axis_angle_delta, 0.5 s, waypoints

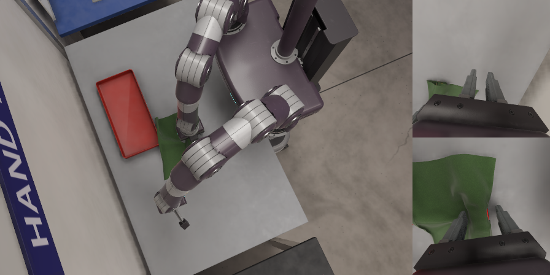R 317 75 21, -1 0 -100, -100 0 1, 64. L 474 299 82, -1 0 -100, 100 0 -1, 24. Base. Camera 377 411 1462, -7 -21 -98, -92 39 -1

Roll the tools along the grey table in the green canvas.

right position: 0.1 0.1 5.0; rotation: 0.27 -0.96 0.09 0.3; gripper: 8.0
left position: 0.0 0.0 0.0
base: 0.0 0.0 0.0
